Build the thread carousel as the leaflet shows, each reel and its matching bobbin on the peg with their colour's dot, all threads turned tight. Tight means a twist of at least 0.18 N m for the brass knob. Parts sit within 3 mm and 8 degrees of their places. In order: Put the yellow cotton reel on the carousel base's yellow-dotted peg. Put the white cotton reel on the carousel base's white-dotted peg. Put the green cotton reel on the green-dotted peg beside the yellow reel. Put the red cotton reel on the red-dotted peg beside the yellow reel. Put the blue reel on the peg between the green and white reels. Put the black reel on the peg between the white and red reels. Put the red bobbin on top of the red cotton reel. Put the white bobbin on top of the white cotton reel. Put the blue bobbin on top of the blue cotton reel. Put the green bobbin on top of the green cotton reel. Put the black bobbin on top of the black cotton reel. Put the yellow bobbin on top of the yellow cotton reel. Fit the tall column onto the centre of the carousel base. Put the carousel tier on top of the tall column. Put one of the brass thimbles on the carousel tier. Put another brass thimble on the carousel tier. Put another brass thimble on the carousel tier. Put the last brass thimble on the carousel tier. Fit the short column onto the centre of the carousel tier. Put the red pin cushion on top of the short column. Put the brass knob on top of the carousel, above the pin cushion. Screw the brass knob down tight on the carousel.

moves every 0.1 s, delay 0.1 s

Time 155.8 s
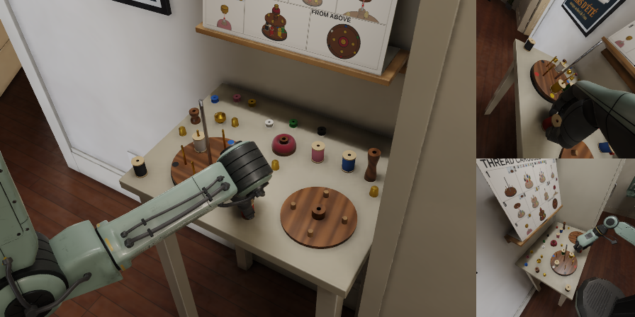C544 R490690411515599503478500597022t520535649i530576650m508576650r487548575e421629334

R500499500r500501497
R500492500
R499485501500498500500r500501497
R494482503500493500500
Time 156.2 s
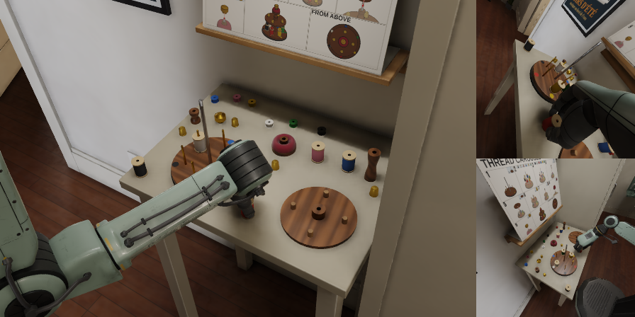C544 R490688411515599503478500597022t520535648i530576650m508576650r487549571e421629334

R488482506500489500500r500501498
R482483509500486500500
R477483512500483501500t501509498i500495499m499495498r500501498
R475484515500482501500t501510498r500501499
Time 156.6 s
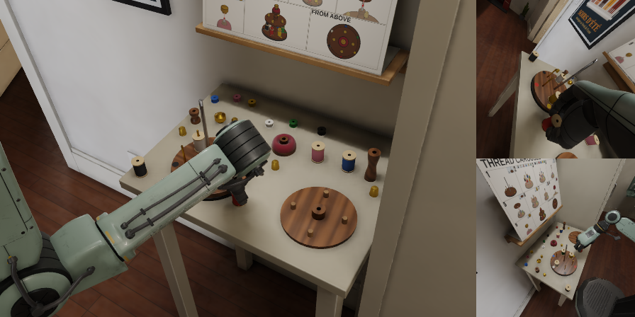C544 R485680414515599506463500593022t520535648i530576650m508576650r487550569e423630334

R475485517500482501500i499494499
R477484519500482501500m500495498
R478483520500482501500i499494498r500501499
R478483519500483501500
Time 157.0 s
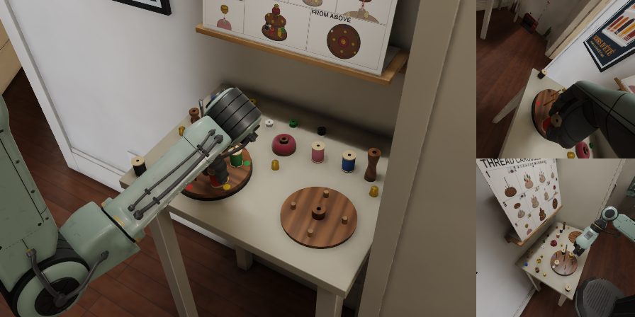C544 R474673421513599509439501579021t520536649i531576650m508575650r487551568e428630337

R479482518500483501500
R481485516500484501500
R484490514500487501500
R489497510500491501500
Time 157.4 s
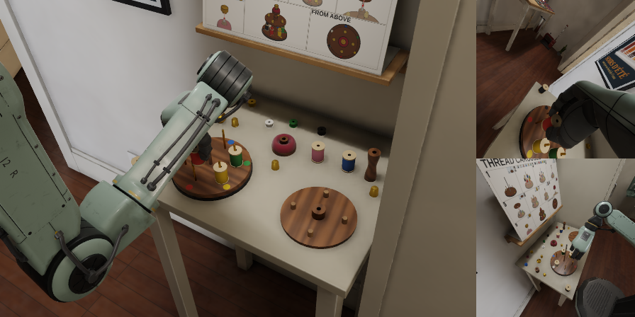C544 R465666430510599512421501561021t520535649i531575650m508575650r487552567e434630344

R494503506501495501500
R498505502501498501500
R500504500t501507498i499496499m500497499
Rr500500501
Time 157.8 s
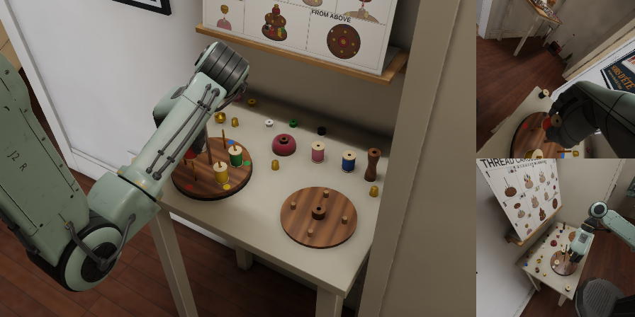C544 R462666433508599513415500553021t520535649i531575650m508575650r487552567e436630346

hold
R500500500
hold
R500501500
R500504500
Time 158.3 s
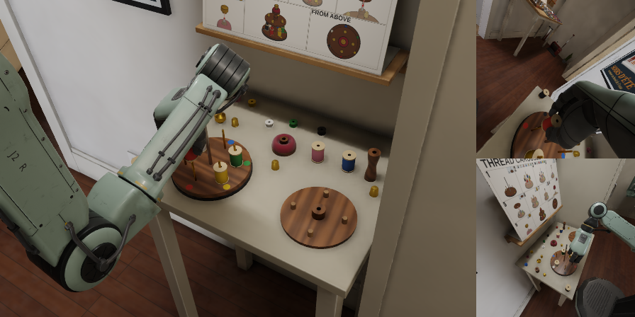C544 R462667433508599514415500553021t520535648i531576650m508575650r487552568e436630346

R500507499
R500507499
R500506500
R500505500
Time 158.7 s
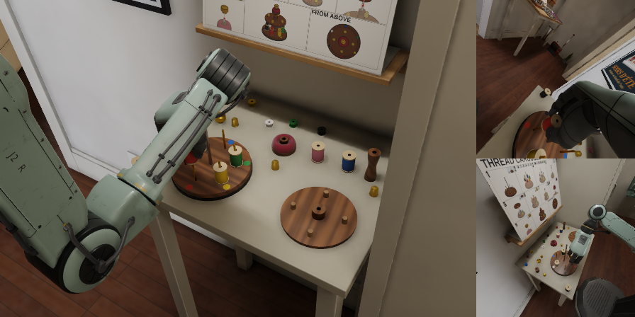C544 R462669432508599514415500553021t520535648i531576650m508575650r487552568e436630346

R499504500
hold
hold
hold
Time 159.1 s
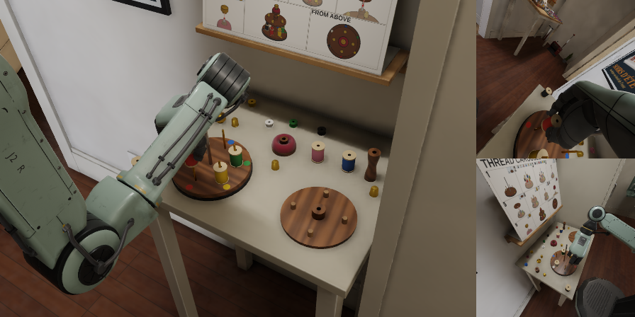C544 R462671433508599514415500553021t520535648i531576650m508575650r487552568e435630345

R501505500
R501511500
R500515500
R500516500
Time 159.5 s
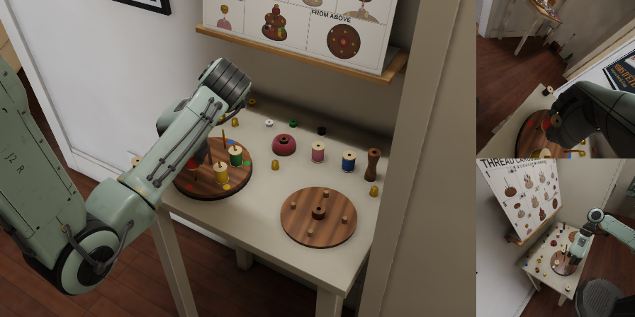C544 R462674433508599513415500553021t520535648i531576650m508575650r487552568e435630345

R500517500
R500517500
R500514500
R500510500
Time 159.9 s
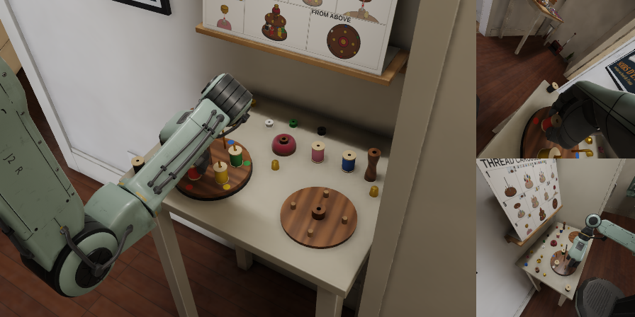C544 R462682433508599513415500553021t520535648i531576650m508575650r487552568e435630345

R500507500
R500505500t500505499i499497499m500498499
Rt500502500i500499500m500499500
R500501500t500499500i500501500m500501500
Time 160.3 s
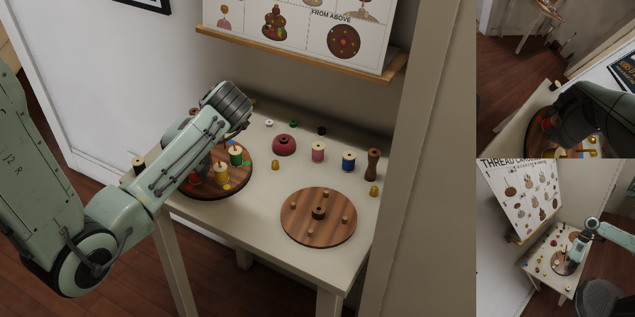C544 R462685433508599513415500553022t520535648i531576650m508575650r487552568e435630344

hold
Rt500499500i500501500m500501500
Rt500499500i500501500m500501500
Rt500497500i500503500m500503500
Rt500495500i500505500m500507500r500498503
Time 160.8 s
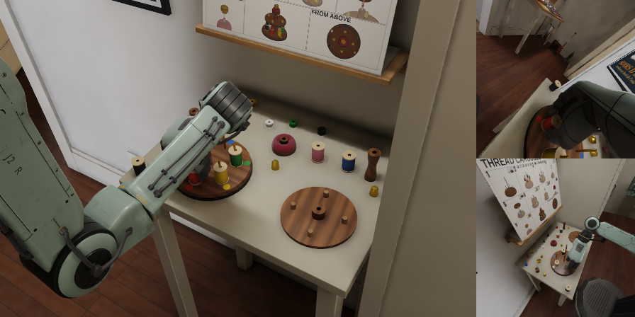C544 R462685433508599514415500553025t519533649i531578650m508577650r487552568e435630344

Rt500497500m500506500r500499506
Rr500499506
Rr500499507
R500494500r500498505
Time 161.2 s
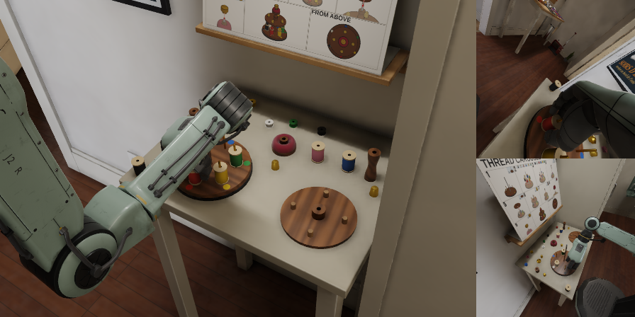C544 R462685433508599514415500553034t519529649i531582650m508583650r487551574e435630344

R500485500r500498505
R501479499500503500500t500497500i500504500m500503500
R502475496500506499500
R508476492501510499500
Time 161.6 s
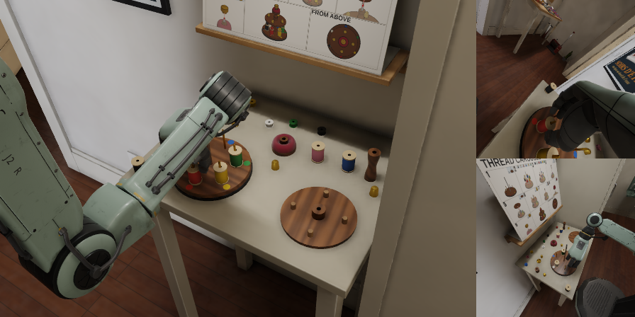C544 R462678432509599514417500556037t519528649i531584650m508585650r487548579e434630344

R516480488502514499500
R523486486502517498500
R527492486501517498500
R530497488501517498500
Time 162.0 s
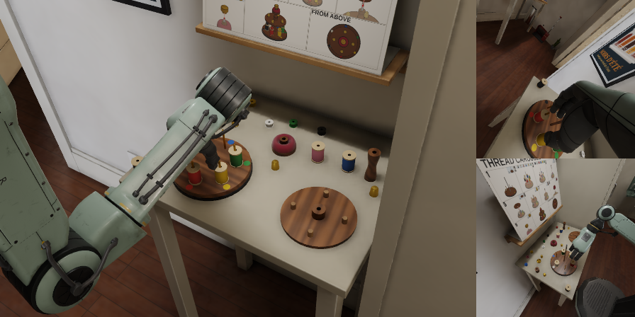C544 R470670427514598514432500573041t519526649i531586650m508586650r487548580e430630339

R531500490501517498500
R532502492501517497500
R532503494501518497500
R532504496501518497500
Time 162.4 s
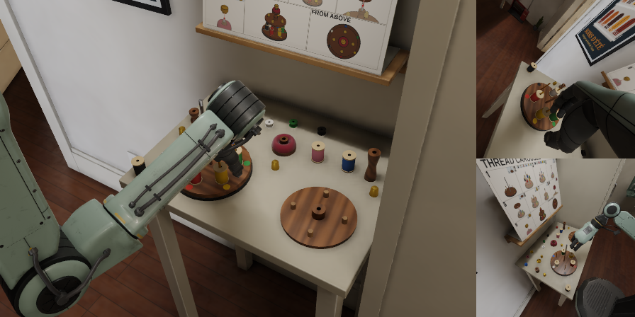C544 R484669422520597511453500588041t519526649i531586650m508586650r487548580e428630337

R533505499501517496500
R532506503501517496500
R532507505501517496500
R532506508500517496500
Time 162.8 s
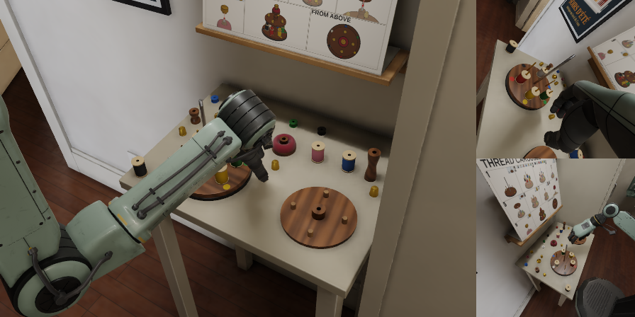C544 R499672421526596506478500598041t519526649i531586650m508586650r487548580e428630338

R531506511500517497500
R530507513500517497500
R530507514500517496500
R530506516500517496500
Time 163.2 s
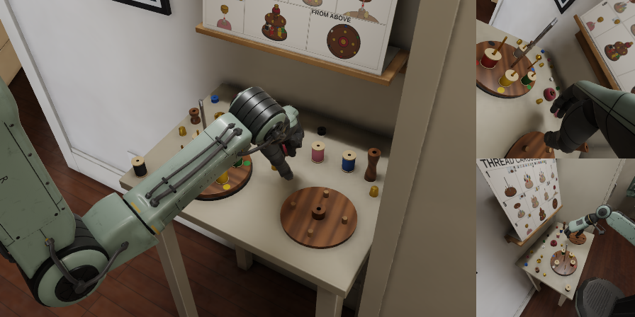C544 R513675425530595498505500600041t519526649i531586650m508586650r487548580e433630341

R529505517500517496500
R529505518500517496500
R529505518500517496500
R529504518499517497500
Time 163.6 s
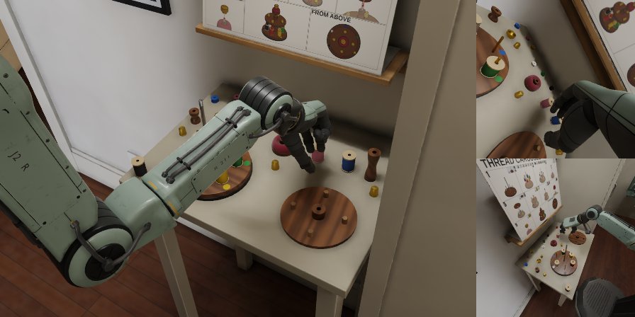C544 R527677431533594489531500595041t519526649i531586650m508586650r487548580e440630348

R529504518499517497500
R528503518499516497500
R526503517499515497500
R521504514499512497500
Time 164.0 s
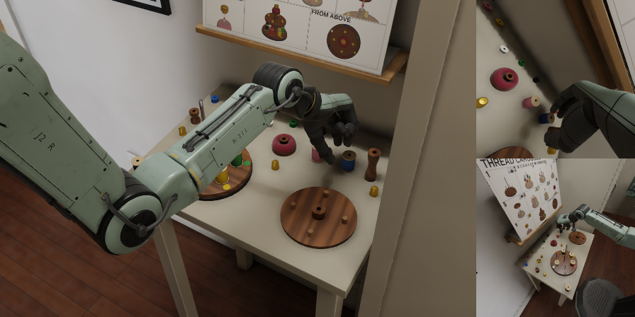C544 R540679438532592479554501584041t519526649i531586650m508586650r487548580e449627358

R514506509499509498500
R507505505500505499500
R502502502500502499500
hold
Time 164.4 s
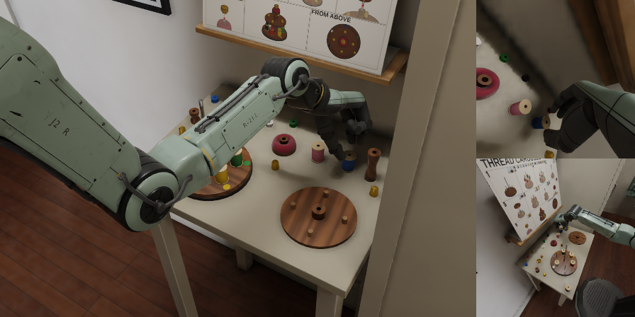C544 R545681441531592474564500577041t519526649i531586650m508586650r487548580e454624366

hold
R500506501
R500513501
R500516500
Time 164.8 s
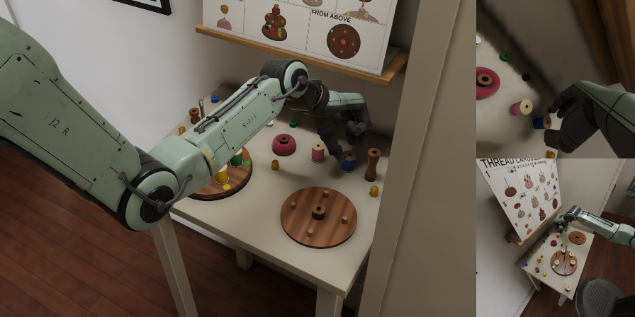C544 R545682441531591474564500577041t519526649i531586650m508586650r487548580e454624366

R500516500
R500513500
R500509500t500503500i500497500m500498500
R501505500t500506500i500494500m500495500
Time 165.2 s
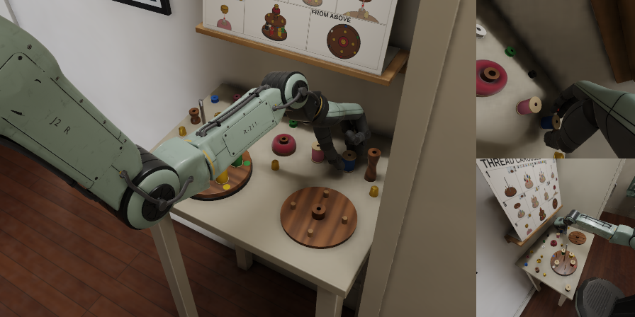C544 R545689441531591474564500577041t519526649i531586650m508586650r487548580e455624366

R500503499t500509500i500491500m500491500
Rt500510500i500494500m500489500
R500501500t500504500i500494500m500495500
Rt500499500i500498500m500499500
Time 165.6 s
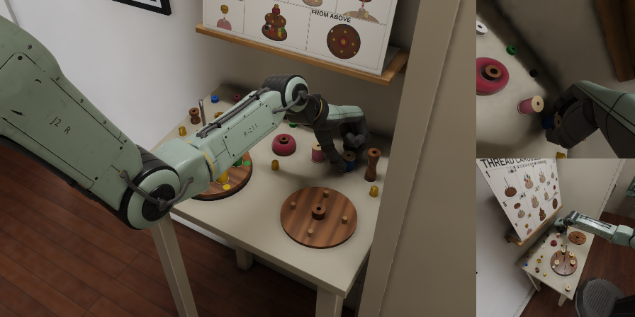C544 R546690441531591474564500577024t519534649i531578650m508577651r487548580e455624366

Rt501504498i499497499m500498498r500500499
Rt501509498i499497499m500497498r500500497
R500500500t501511497i499496499m500496498r500500496
hold
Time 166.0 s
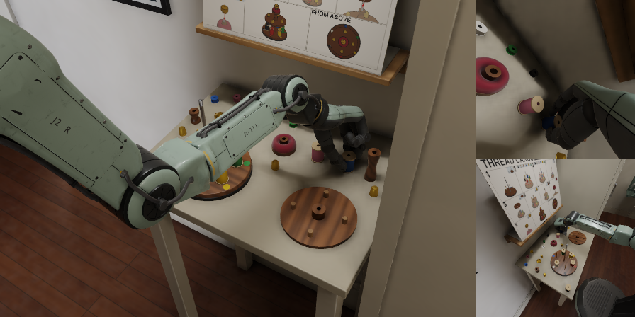C544 R546690441531591474564500577023t519534648i531576650m508577650r487548578e455624367

Rt501510498i500495499m500495499r500500497
Rr500500497
Rm500494498r500500497
R500499500r500501497
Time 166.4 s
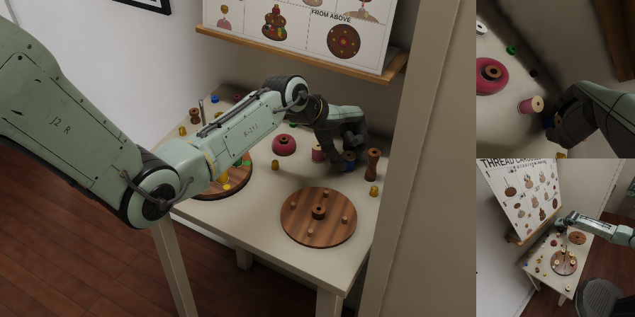C544 R546690441531591474564500577022t519535649i531576650m508577650r487548574e455624367

R500493499r500501497
R499486499
R492482498r500501497
R484480499
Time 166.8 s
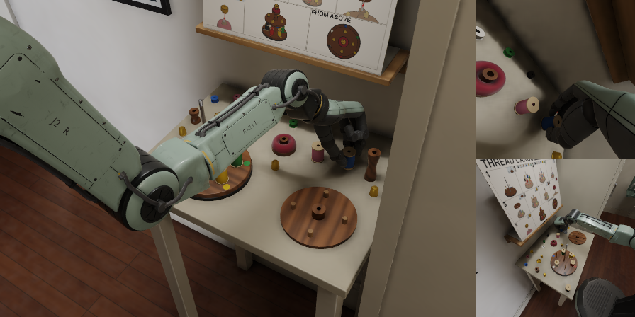C544 R545686441531591474564500577022t519535649i531576650m508577650r487549570e455624366

R473478502
R463478505r500502498
R456481508
R453484510
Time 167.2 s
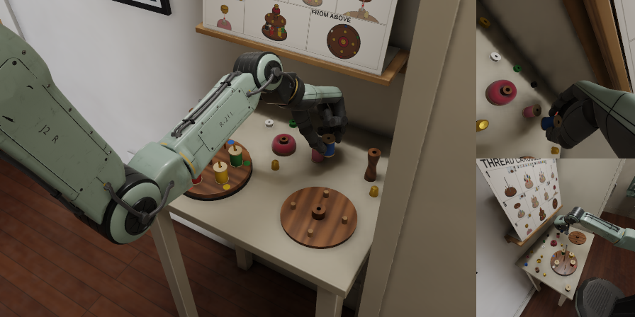C544 R532676443531591474564499577022t519535649i531576650m508577650r487551568e448627362

R453487511
R453488512
R453487514
R454484515
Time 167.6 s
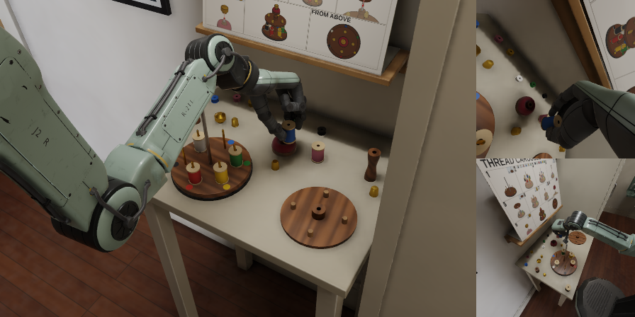C544 R511670448532591474564499577022t519535649i531576650m508577650r487552567e441628360

R457478515
R460474515
R462475515
R464480513
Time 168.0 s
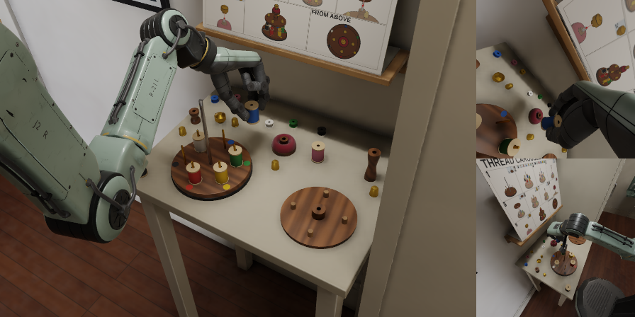C544 R492660455532591474564499577022t519535649i531576650m508577650r487552567e438628362

R469491509
R475504505
R482515501
R488521498
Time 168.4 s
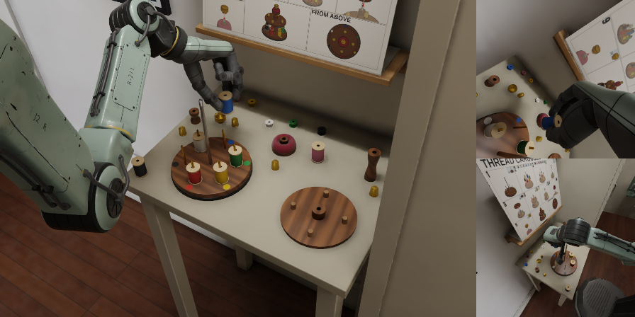C544 R480659459532591474564500577022t519535649i531576650m508577650r487552567e435627366

R493519498
R496514499
R498509499
R499506499
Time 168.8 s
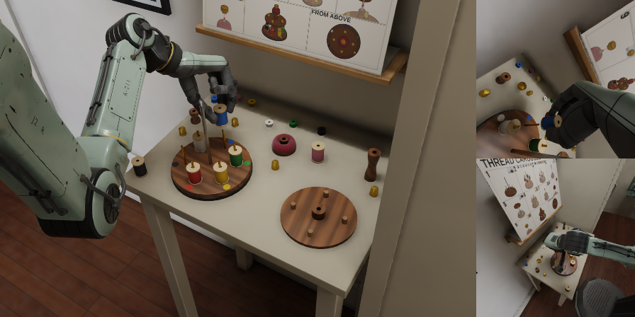C544 R477666458531591474564500577022t519535649i531576650m508577650r487552567e434628363

hold
hold
hold
R501503500
R501507500
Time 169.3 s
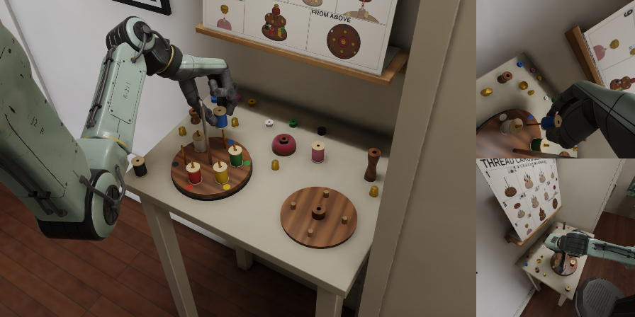C544 R477667458531591474564500577022t519535649i531576650m508577650r487552567e434628363

R500507500
R500505500
R500505500
R500504500
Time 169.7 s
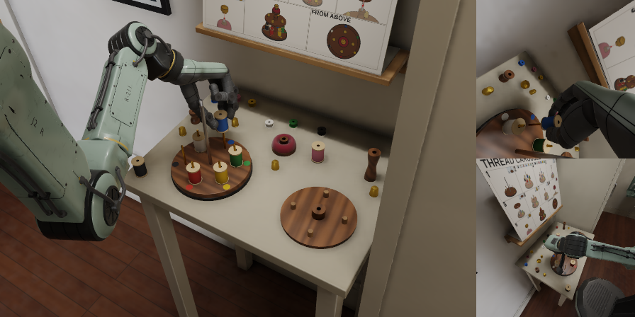C544 R477670458531591474564500577022t519535649i531576650m508577650r487552567e434628362

R500502500
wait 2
R500500500
R500501500
R500505500
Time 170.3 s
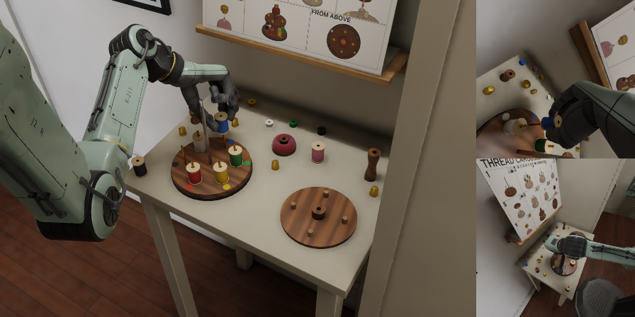C544 R477671458531591474564500577022t519535649i531576650m508577650r487552567e434628362

R500510499
R500515499
R500517500
R500517500
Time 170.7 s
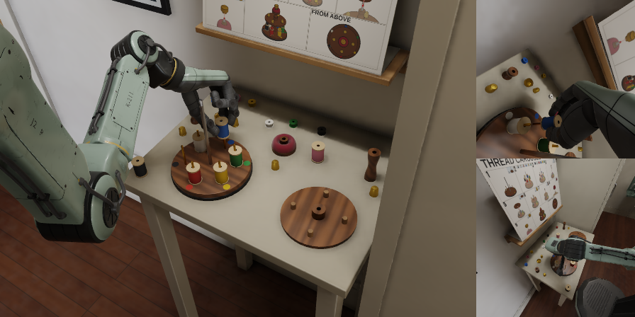C544 R477675458531591474564500577022t519535649i531576650m508577650r487552567e434628362

R500516500
R500514500
R500511500
R500507500
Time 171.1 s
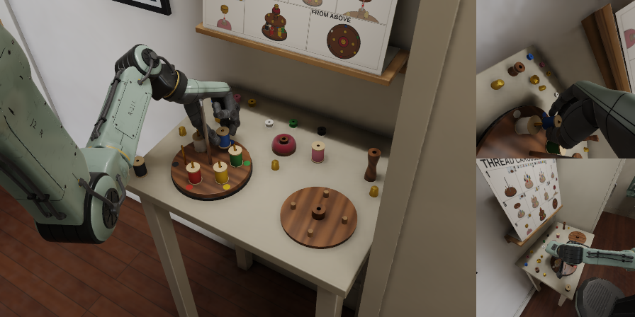C544 R477683458531591474564500577022t519535649i531576650m508577650r487552567e434628361

R500504500t501508498i499496499m500497499
R500502500t500503500i500499500m500499500
R500502500t500499500i500501500m500501500
hold
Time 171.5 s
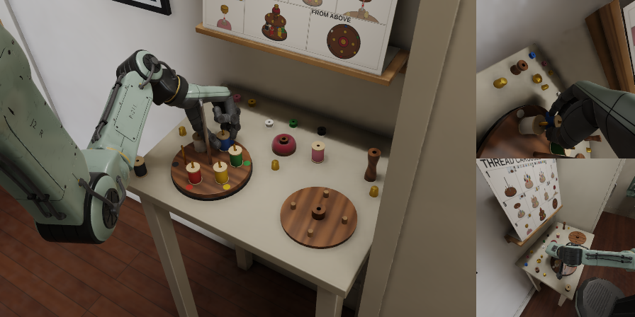C544 R477685458531591474564500577023t519535649i531576650m508577650r487552567e434628361

Rt500499500i500501500m500501500
Rt500499500i500501500m500501500
Rt500497500i500503500m500503500
Rt500496500i500506500m500504500r500498504
Ri500505500r500497507
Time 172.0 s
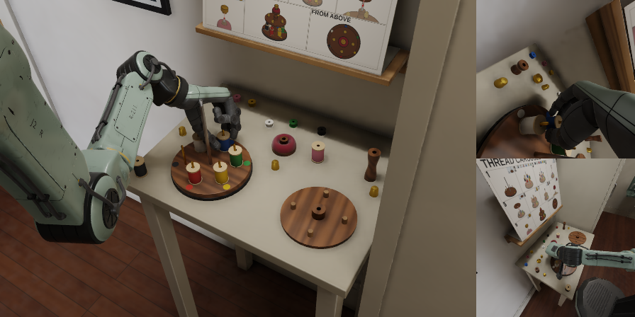C544 R477685458531591474564500577029t519531649i531579650m508580650r487552567e434628361

Rt501499500r500497509
R500499500i499500500r500499507
R500492500r500500505
R500484500r500500503
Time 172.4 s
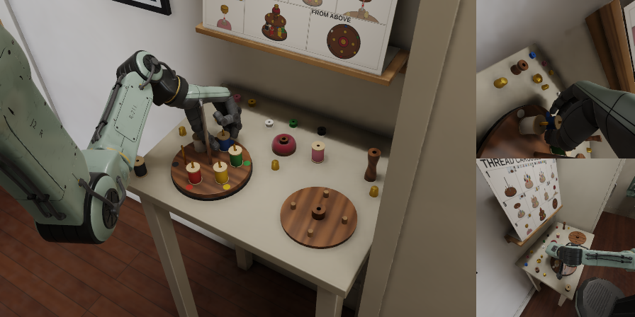C544 R477685458531591474564500577034t520530649i531583650m509583650r487549577e434628361

R497479499t500496500i500503500m500504500r500500502
R492476498
R482478498t500497500
R471484497
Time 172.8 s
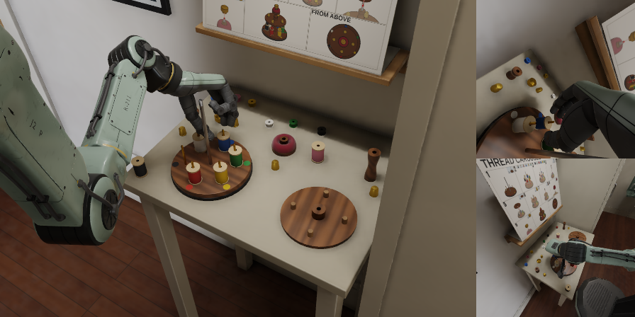C544 R474675457531592475564500577040t519526649i531585650m509586650r487549579e434628361

R461492495
R455498495
R455505495
R458510494
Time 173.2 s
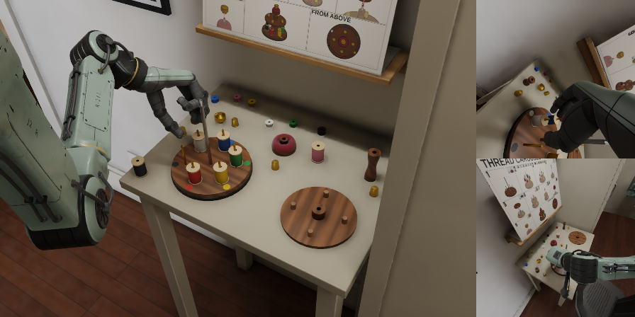C544 R457672456532591475564499577041t519526649i531586650m509586650r487549579e430628360

R462513489
R465513484
R466512481
R466510482
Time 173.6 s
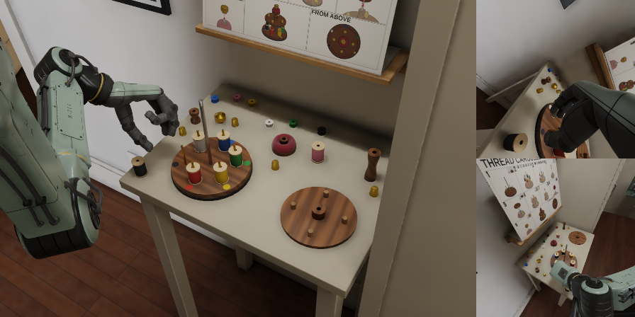C544 R440677451532591474564499577041t519526649i531586650m509586650r487549579e428629357

R471508485
R479506489
R489504494
hold
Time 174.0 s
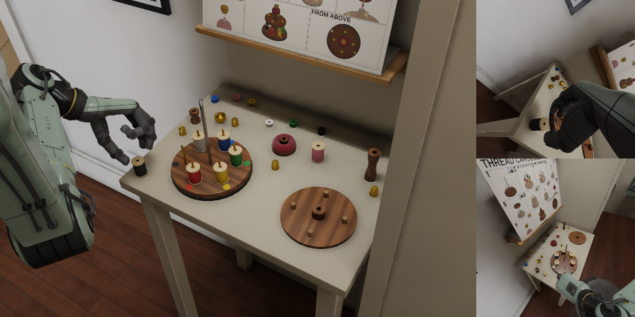C544 R428680445532591474564499577041t519526649i531586650m509586650r487549579e426629355

R500500500
hold
hold
R500506500
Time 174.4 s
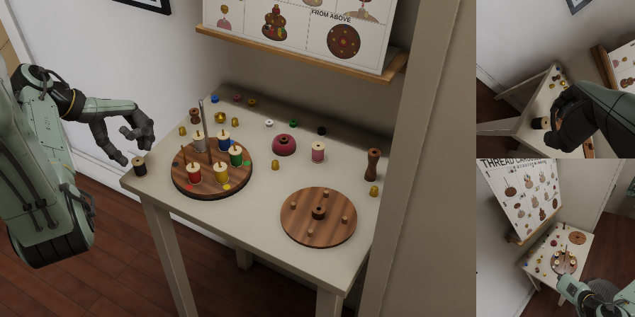C544 R428680445531591474564500577041t519526649i531586650m509586650r487549579e426629355

R500512500
R500516500
R500516500
R500513500
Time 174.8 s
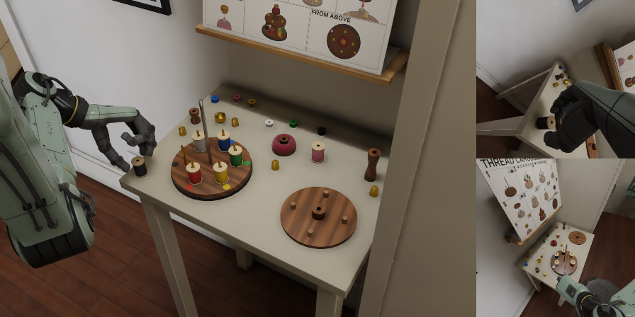C544 R428686445531591474564500577041t519526649i531586650m509586650r487549579e426629355

R500509500t500503500i500497500m500498500
R500506500t500506500i500494500m500494500
R500504500t500510500i500491500m500491500
Rt500506500m500489500
